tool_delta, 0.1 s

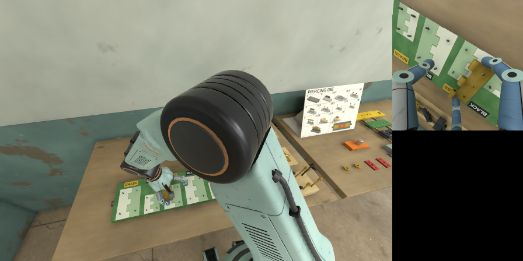R -102 610 248, 30 95 6, -94 31 -16, 106, tips 0 -58 148, 55 27 147, -56 28 147. Base. Head -12 46. Camera 1538, 0 72 70, 100 0 0

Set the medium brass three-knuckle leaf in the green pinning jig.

R514497512500499498485t500500500i487497500m513497501 B500500500 E500500
